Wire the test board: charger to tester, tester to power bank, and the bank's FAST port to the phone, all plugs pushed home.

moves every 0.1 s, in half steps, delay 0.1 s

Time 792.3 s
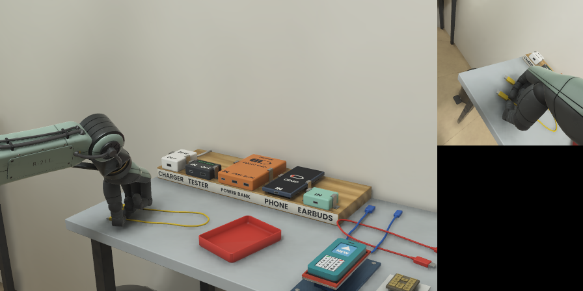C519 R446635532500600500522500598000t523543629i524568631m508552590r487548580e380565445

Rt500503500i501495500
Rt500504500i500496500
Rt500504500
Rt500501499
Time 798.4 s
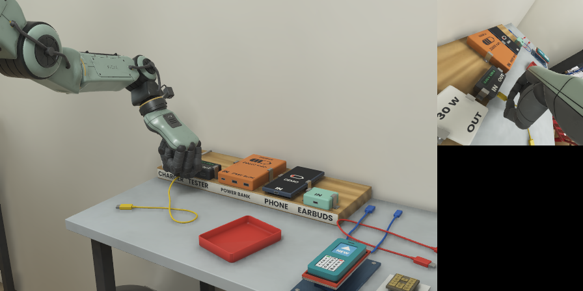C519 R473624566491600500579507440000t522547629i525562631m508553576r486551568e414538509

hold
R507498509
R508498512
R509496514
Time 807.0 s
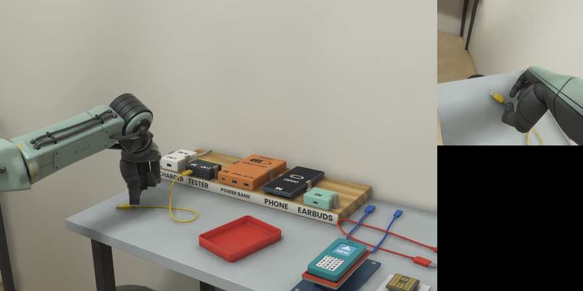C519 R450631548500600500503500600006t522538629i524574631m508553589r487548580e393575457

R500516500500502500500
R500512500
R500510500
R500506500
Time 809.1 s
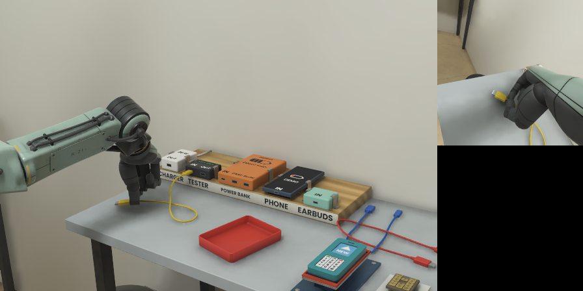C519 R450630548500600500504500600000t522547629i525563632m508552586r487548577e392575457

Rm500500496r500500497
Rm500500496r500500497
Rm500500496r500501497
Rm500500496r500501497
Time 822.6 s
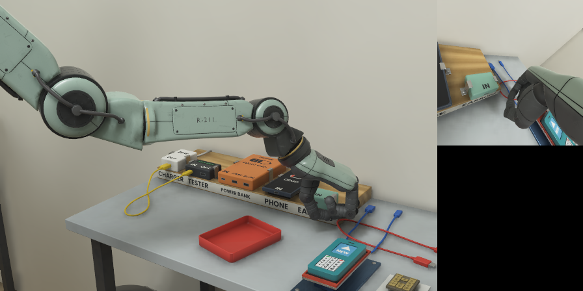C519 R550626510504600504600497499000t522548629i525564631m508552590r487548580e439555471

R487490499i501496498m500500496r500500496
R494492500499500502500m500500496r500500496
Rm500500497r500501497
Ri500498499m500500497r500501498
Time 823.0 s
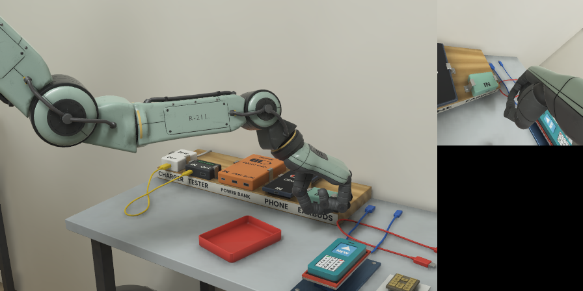C519 R548623510503600503600497499000t522548629i525563631m508552585r487549575e438556470

Rr500501498
hold
Rt500502499
R507502503t500499499i500502499m500500501r500499501
R516502504t500494500i499508500m500500503r500499504
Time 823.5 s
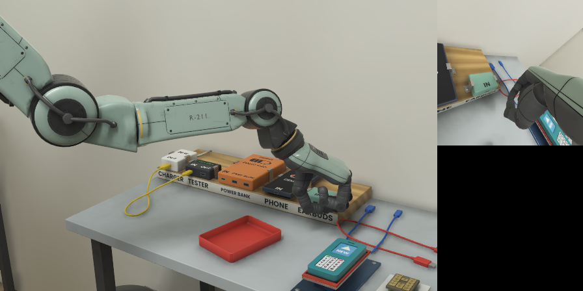C519 R548624510502600503600498499000t522548629i525563631m508552583r486550573e438555471

R524504505503498499500t500491501i499511500m500500506r500499506
R530508505t500492501i499509501
R526512504i499505500r500500503
R520518504501500498500
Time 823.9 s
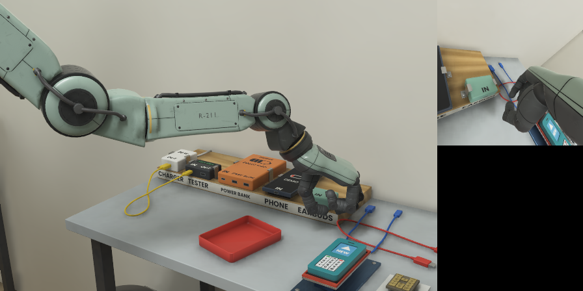C519 R554625511503600504600497500005t522539629i524574631m508552589r487548579e445550473

R510522502m500500501
R504520501
R500518500
R500514500
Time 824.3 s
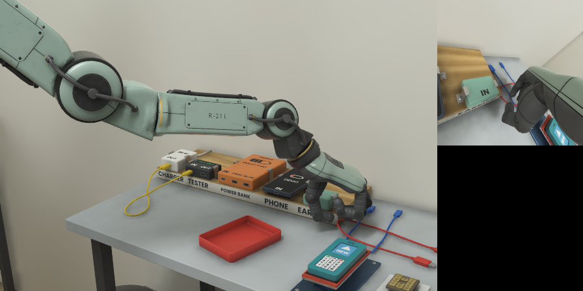C519 R556630512503600505600497500006t522538629i524575631m508552590r487549580e448547474

R500510500
R500508500
hold
hold
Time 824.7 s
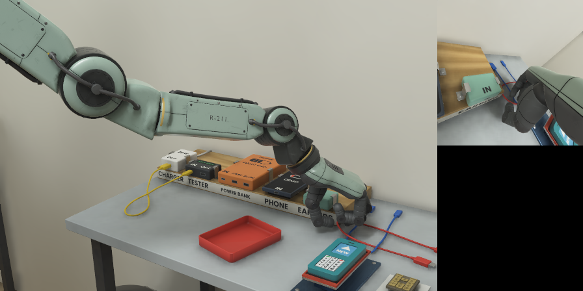C519 R556632512503600505600497500006t522538629i524575631m508552590r487549580e449546474

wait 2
Rt500504499i500497500
Rt500505499i500496500
Rt500505500
Ri500496500
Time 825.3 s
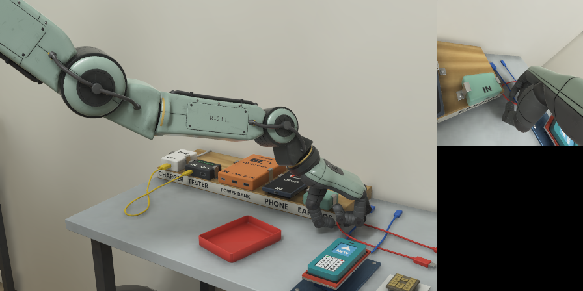C519 R556632512503600505600497500001t522542628i524572631m508552590r487549580e449546474

Rt500502500i500496500
Rt500503500i500496500
Rt500503500i500496500
Rt500504500i500496500
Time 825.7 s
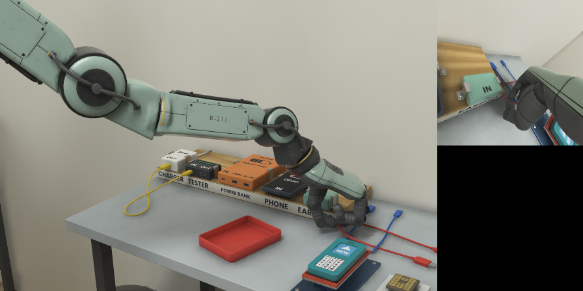C519 R556632512503600505600497500000t522545629i524568631m508552590r487549580e449546474

Rt500504500i500496500
Rt500504500
R498498499t501504498i501496498m500500499r500500499
R496494499t502510494i503489493m500500497r500500496
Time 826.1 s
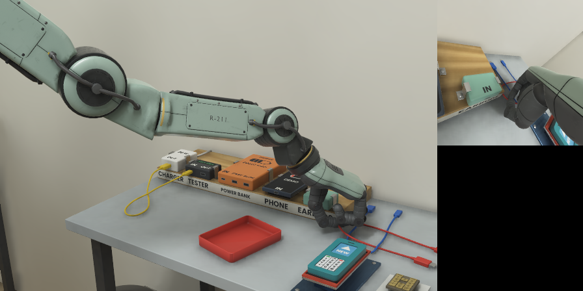C519 R556632512503600505600497500000t522549629i525565632m508552590r487549580e449546474

R493490497t503516489i504482488m500500496
R487484495t502517489i502482488m500500496r500500496
R481478495m500500496r500500497
R476476495499500502500m500500496r500500497
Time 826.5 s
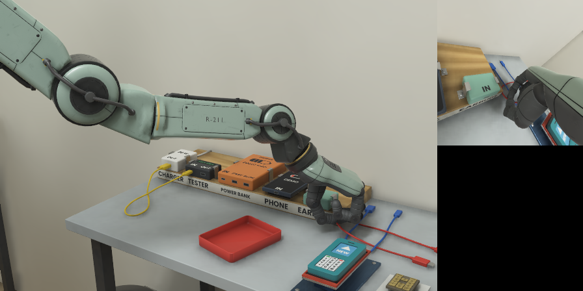C519 R554629511504600505600496500000t523549629i526564631m508552585r487549575e443551472

R475478497499500504500m500500496r500501497
R479482498m500500496r500501497
R486488499499500502500m500500496r500501497
R490492498m500500496r500501497
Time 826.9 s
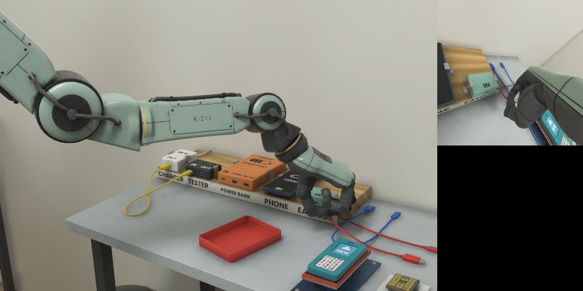C519 R549624510502600504600498500000t522549629i525564631m508552580r487550571e438555470

R496494500m500501497r500501497
Rr500501498
Rm500502499r500501498
hold
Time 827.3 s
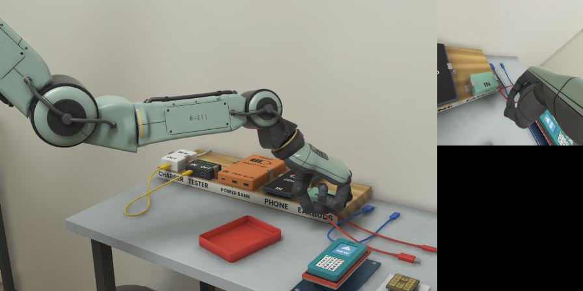C519 R548623510502600504600498500000t522549629i525564631m508553576r486551568e438556470

hold
R498498499
R488496504499500502500
R477492510497500501500
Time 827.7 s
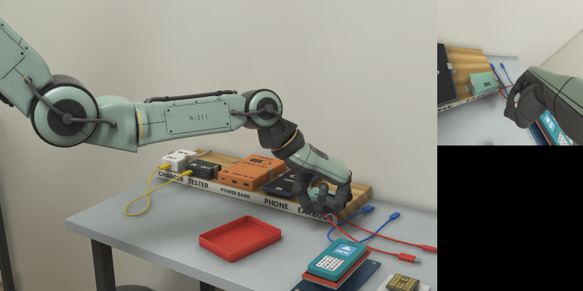C519 R547623510502600504600498500000t522549629i525564631m508554576r486551567e437556470

R461488517497500501500
R450484523497500501500
R438484531497498503500
R431484537
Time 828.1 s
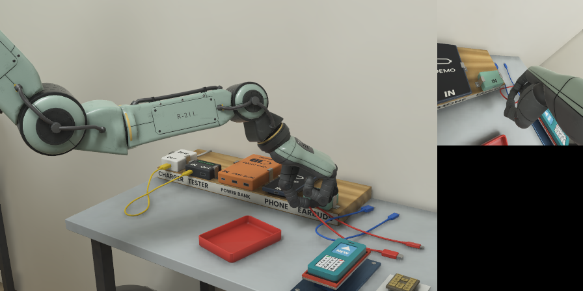C519 R538620514501600502600499500000t522549629i525564631m508554576r486551567e429561470

R429484543497498501500
R429486545497496501500
R429488545497494501500
R428490547499492502500
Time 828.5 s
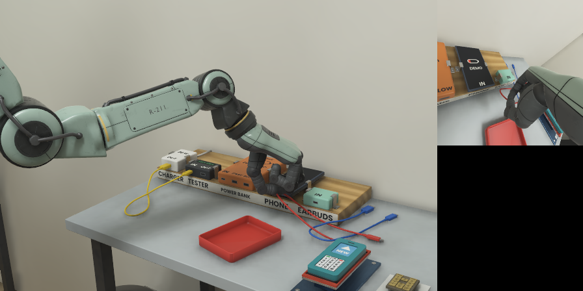C519 R522617523501600500600499502000t522549629i525564631m508554576r486551567e418566471

R428492547499490502500
R427494544499488502500
R427494542499486502500
R427494542501484503500
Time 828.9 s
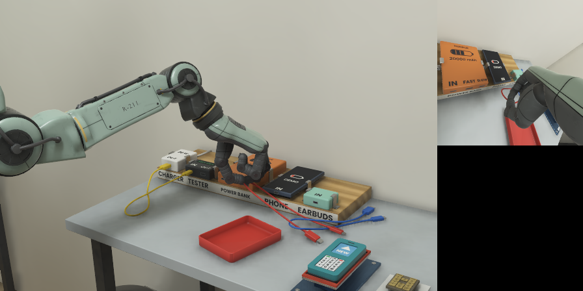C519 R506615533500600499599500510000t522549629i525564631m508554576r486551567e409569471

R425496543501482503500
R427496544500482500500
R430498541500482500500
R436498537501484503500
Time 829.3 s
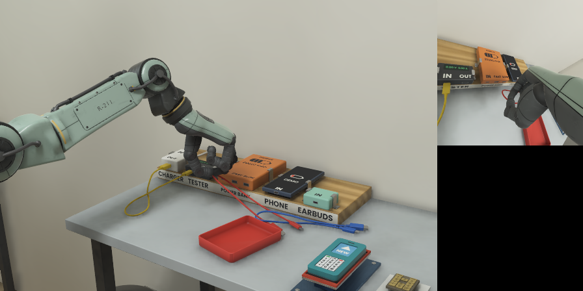C519 R489614543501600499597499523000t522549629i525564631m508554576r486551567e402571469

R444498534501486503500
R450498528499488502500
R459498522500490500500
R469498520502492501500
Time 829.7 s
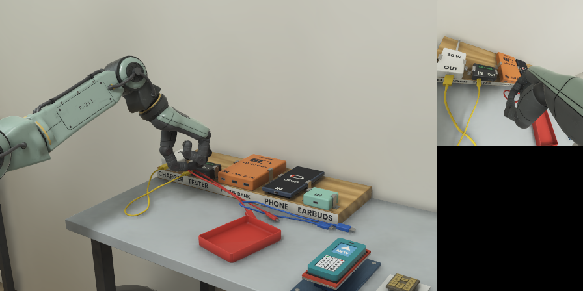C519 R477614549500600499594500533000t522549629i525564631m508554576r486551567e398572468

R477498515501494503500
R486500509
R494500504500498500500
hold
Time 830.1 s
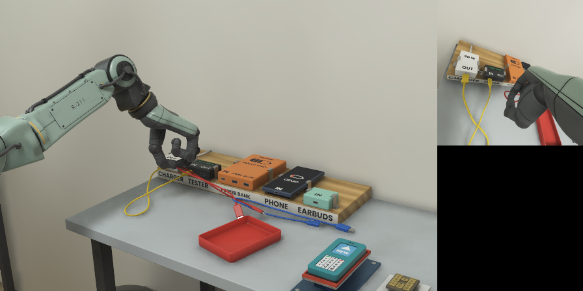C519 R472613552500600500593500537000t522549629i525564631m508554576r486551567e397572468

hold
hold
hold
R500500500
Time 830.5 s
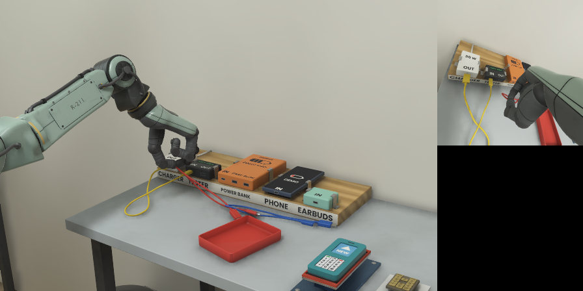C519 R472613552500600500593500537000t523549629i525564631m508554576r486551567e397572468

hold
hold
hold
hold
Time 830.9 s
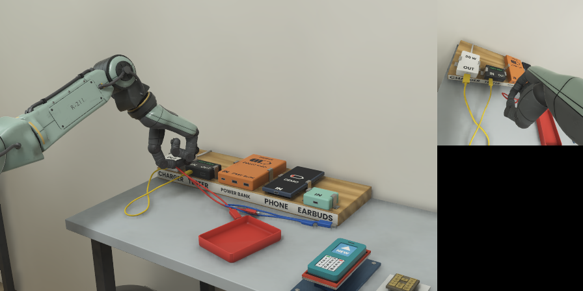C519 R472613552500600500593500537000t523549629i525564631m508554576r486551567e397572468

R494510493500496500500
R487520489500492500500
R483530483500490500500
R480536479500488500500
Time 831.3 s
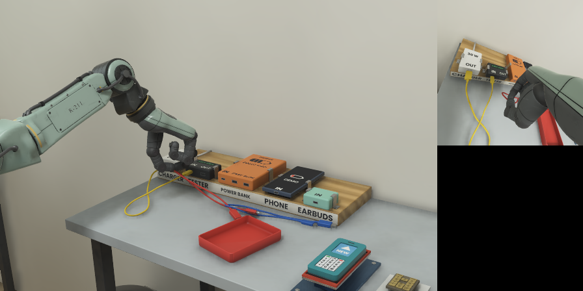C519 R471616551500600499591500541000t523549629i525564631m508554576r486551567e395573465

R480540479502490501500
R483540483503490499500
R484538485500490500500
R485536488500492500500
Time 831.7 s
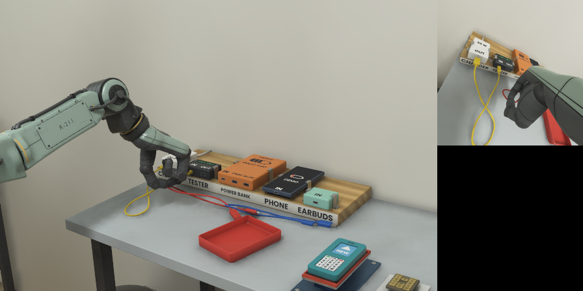C519 R467625546500600500588500548000t523549629i525564631m508554576r486551567e391575459

R489530489
R491524490500496500500
R493522491500496500500
R494518493
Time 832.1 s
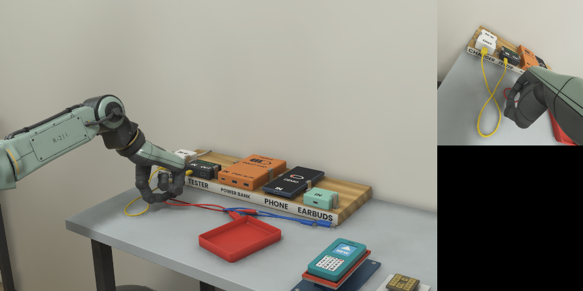C519 R464631544500600500586500552000t523549629i525564631m508554576r486551567e389575456

R497512497500498500500
R498508499
R498504499
hold
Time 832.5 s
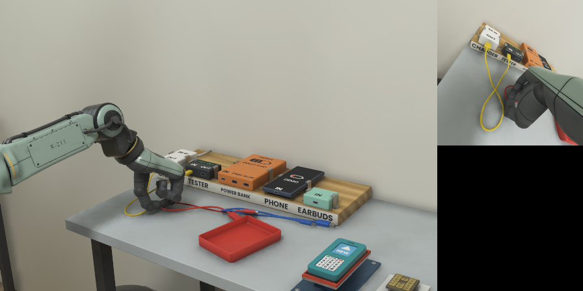C519 R463634543500600500585500553000t523549629i525564631m508554576r486551567e388575455

R500500500
hold
hold
Rt501511493i502489492m500499503r500499503
R500498500t500499497i500501497m500498509r500498506
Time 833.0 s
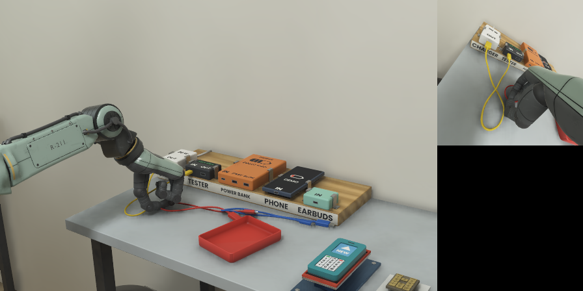C519 R463634543500600500585500553000t523549629i526564631m508554576r486551568e388575455

Rt499491500i498509499m500500509r500496509
Rt498489500i497511500m500499509r500497508
Ri497509502m500500506r500500507
Rt500496501i499503501r500501504
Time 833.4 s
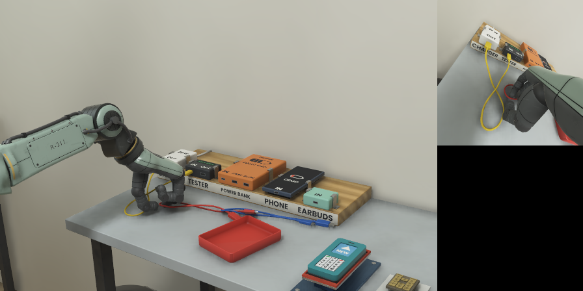C519 R463634543500600500585500553005t522539628i524574631m508552588r487548578e388575455

hold
hold
hold
R500496500
R500482500
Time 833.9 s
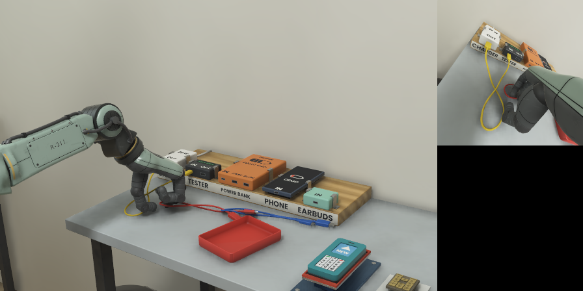C519 R463634543500600500585500553006t522538629i524575631m508553589r487548580e388575455

R502466501500506500500
R504458500500522500500
R508460501500540500500
R511472504500554500500
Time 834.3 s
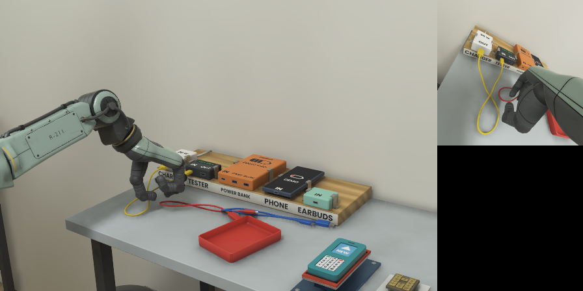C519 R464626543500600500592500538006t522538629i524575631m508553589r487548580e389575457

R515484506500560500500
R516494504499562502500
R516498504497564501500
R514496503498564499500
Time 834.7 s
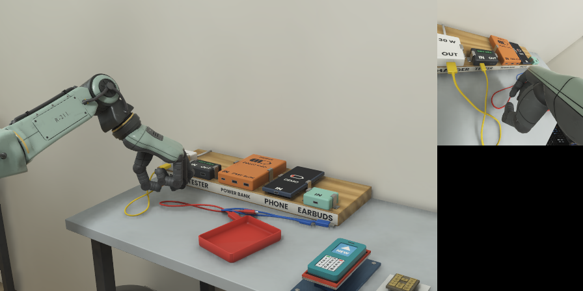C519 R468623544500600501600500492006t522538629i524575631m508553589r487548580e394573468

R513496505498562499500
R513498505499560502500
R514498503499558502500
R514496503498554499500
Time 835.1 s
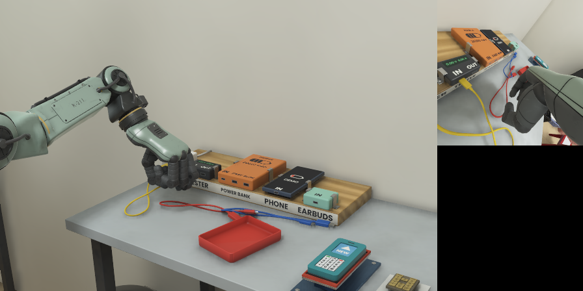C519 R470623545500600501585501448006t522538629i524575631m508553589r487548580e401568481

R512496503498548499500
R510498502499544502500
R510498502499540502500
R507498503499536502500
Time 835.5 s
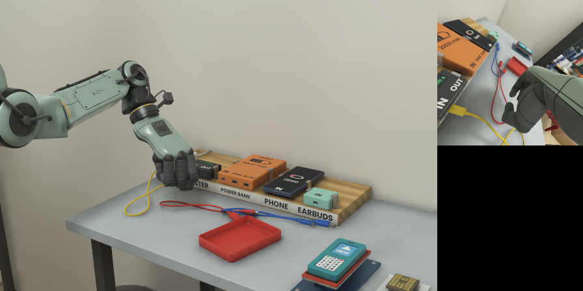C519 R473622546500600501562500422006t522538629i524575631m508553589r487548580e408561492

R506500502500532500500
R506500502500528500500
R506502500500524500500
R506504500499520502500
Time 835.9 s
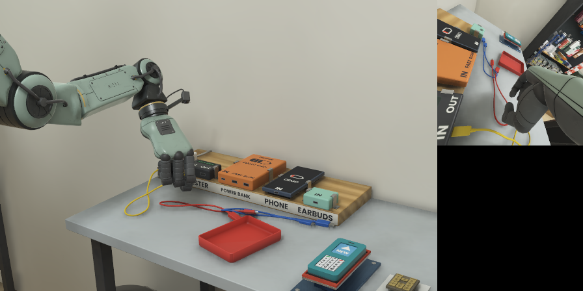C519 R474623546500600501543500410006t522538629i524575631m508553589r487548580e413556498

R504504501499516502500
R502506501500512500500
R500510500500506500500
R500506500500502500500
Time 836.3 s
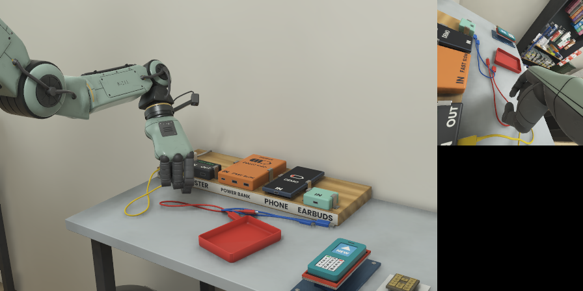C519 R475624546500600500534500406006t522538629i524575631m508553589r487548580e415553501

hold
hold
R506498502501510498500
R511498504503522497500
R515498506504530495500
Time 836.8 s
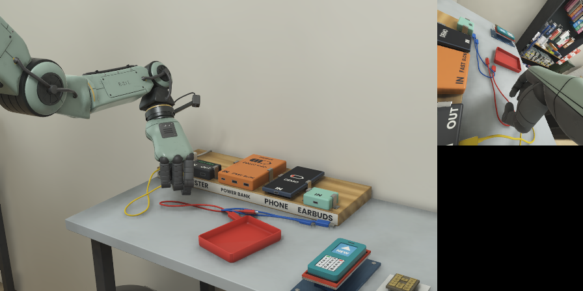C519 R476624547501600501529500404006t522538629i524575631m508553589r487548580e418551503

R517498505505532493500
R515496506502530494500
R511496504502526494500
R511496504503520497500
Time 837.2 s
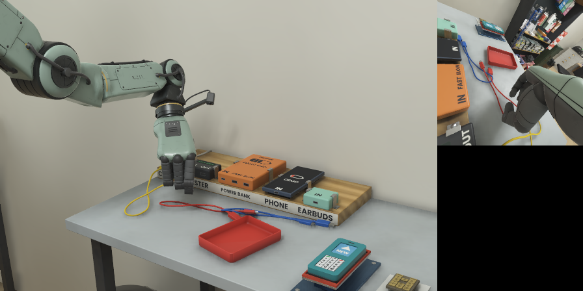C519 R479624548506600503506502400006t522538629i524575631m508553589r487548580e423544508

R509498504501516496500
R506498502501514498500
R502500501501508498500
R502498501501504498500
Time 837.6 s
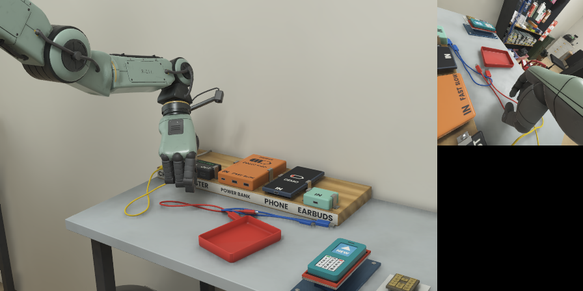C519 R481623548509600503494503400006t522538629i524575631m508553589r487548580e426539511

hold
hold
hold
R500506500
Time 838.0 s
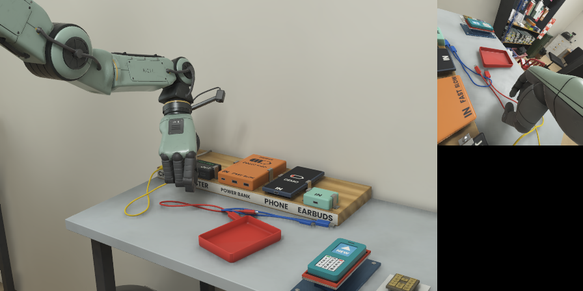C519 R481623549509600503493504400006t522538629i524575631m508553589r487548580e427539511

R500520500e502516501
R500534500e500536500
R500542500e500544500
R502536501e500542500
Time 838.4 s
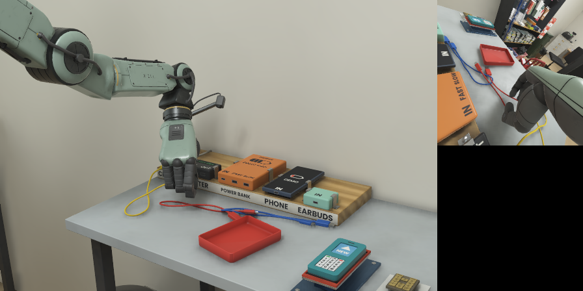C519 R481629548509600503493504400006t522538629i524575631m508553589r487548580e427545511

R500526500e501532498
Re500514500
hold
hold
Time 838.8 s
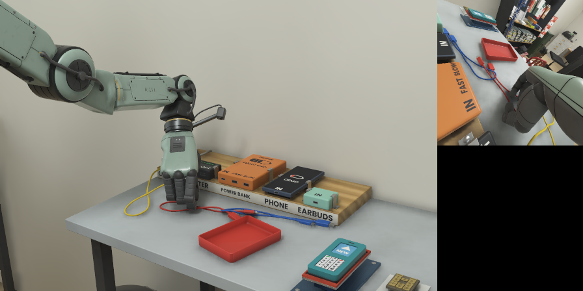C519 R481633549509600503493504400006t522538629i524575631m508553589r487548580e427549511

hold
R498504499
R497508497
R497508497
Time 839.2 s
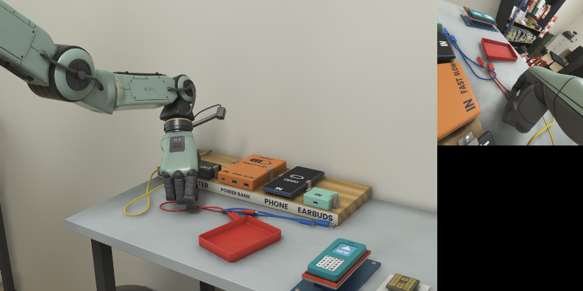C519 R481634548509600503493504400006t522538629i524575631m508553589r487548580e426549511

R498506499499500502500
R500504500
hold
Ri500499500
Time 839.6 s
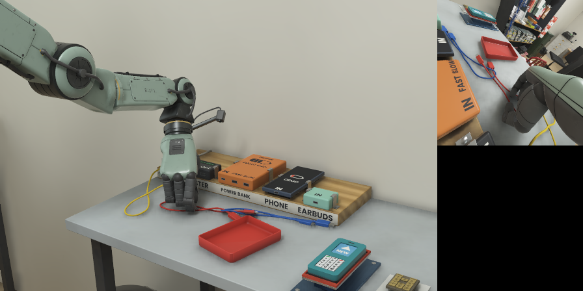C519 R480635548508600502493503400006t522538629i524574631m508553589r487548580e427548512

R500502500
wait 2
R500504500t500502500i500498500
Rt500505500i500495500
R499504502
Rt500504500i501495500
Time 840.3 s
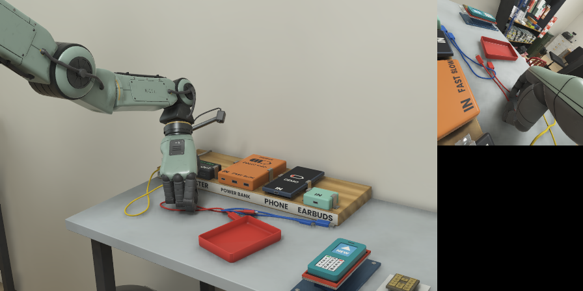C519 R480635548508600502493503400001t522542629i524571630m508553589r487548580e427548512

R501504503t500503500i501495500
Rt500503499
Rt500503500i500496501
Rt500504500i500496501
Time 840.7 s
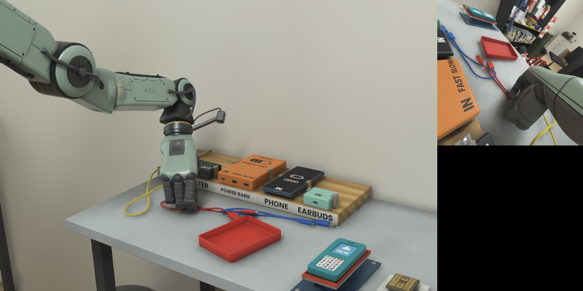C519 R480635548508600502493503400000t522545629i525567630m508553589r487548580e427548512

Rt500504500i500495500
Rt500504500i500500499
R499502502501496498500t500505500i500501500
R497498501502492494500
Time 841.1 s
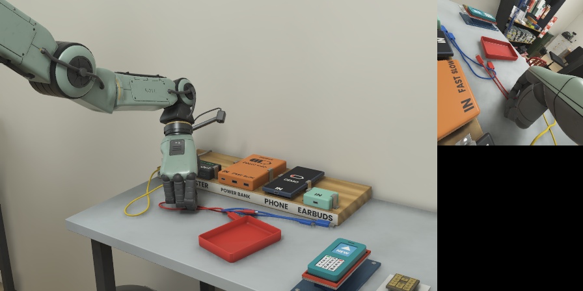C519 R481635548509600503494503400000t522549629i525566631m508553589r487548580e427549511

R496494500501486492500t501505499
R494490498499480491500t501504497i501496498
R493488497498474488500t502510493i502489494m500500497r500500497
R493486497499472487500t503516489i503483490m500500496r500500496
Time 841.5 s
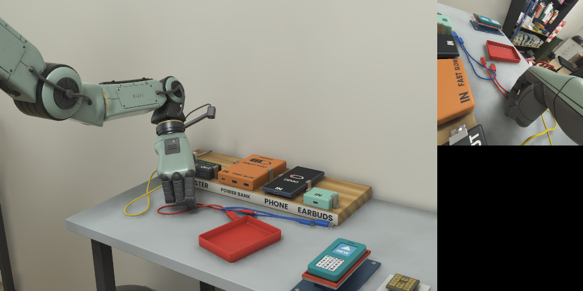C519 R480633548515599504509503400000t522551629i525566631m508553589r487548579e419559505

R493486497499472487500t504518488i504482489
R494486498501476487500m500500496r500500496
R496488500500480489500m500500496
R498490499501482492500t504519488m500500496r500500497
